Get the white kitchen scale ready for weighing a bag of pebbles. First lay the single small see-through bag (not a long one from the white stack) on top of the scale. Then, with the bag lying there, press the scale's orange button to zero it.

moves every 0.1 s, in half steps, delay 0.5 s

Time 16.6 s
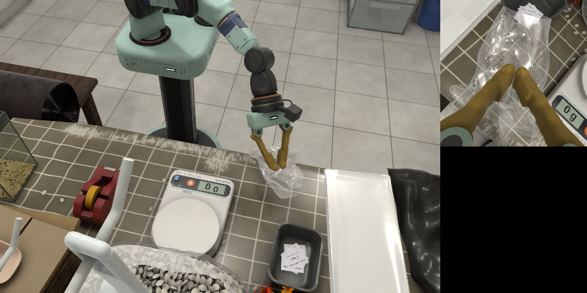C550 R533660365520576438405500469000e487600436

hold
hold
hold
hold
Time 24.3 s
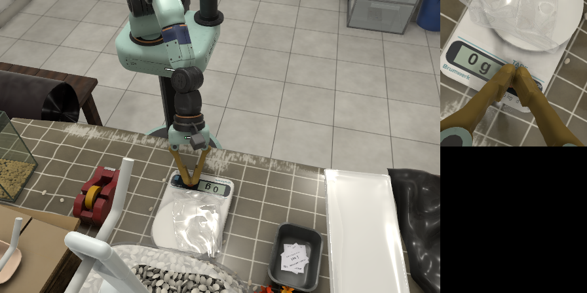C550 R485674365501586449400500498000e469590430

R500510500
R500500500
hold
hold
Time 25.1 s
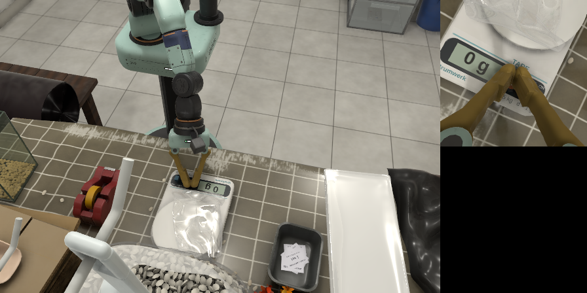C550 R485676365501586448400499498000e470592430

R501476510
R499452516498500500500
R499432518496502498540
R499422516492500499540
R499422512490500501540
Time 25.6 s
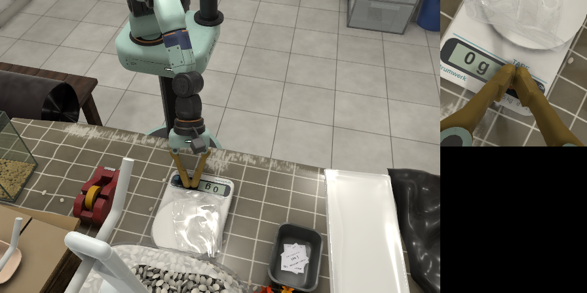C550 R485676365501586449400499498000e470591430

R499430508492500501540
R500440506494500500540
R500456504496500500540
R500468500496502500540
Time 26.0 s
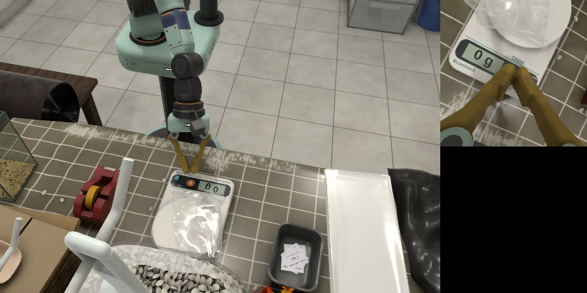C550 R485663368501584445400500498000e468582437

R498482500498502500540
R500494500498500500532
hold
hold
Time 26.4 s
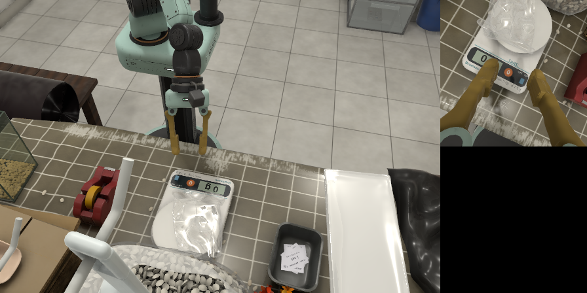C550 R485650370501581441400500497054e465576444

hold
R498500500
hold
hold
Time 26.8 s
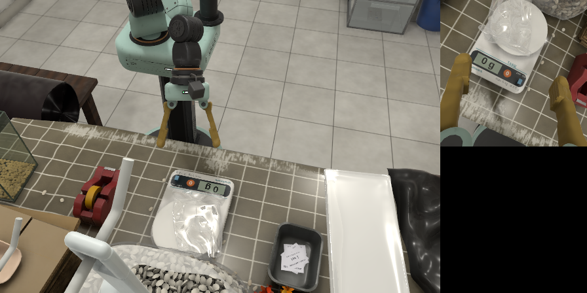C550 R485647370501580440400500498100e465575445

hold
hold
hold
hold
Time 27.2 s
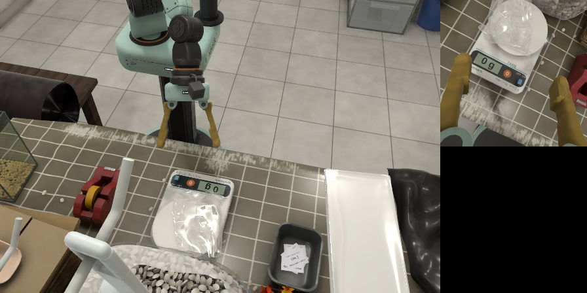C550 R485647370501580440400500498100e465575445

hold
hold
hold
hold
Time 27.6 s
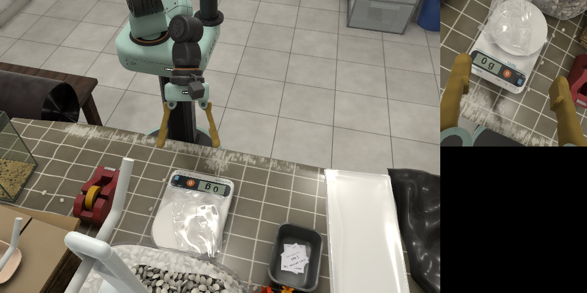C550 R485647370501580440400500498100e465575445

done
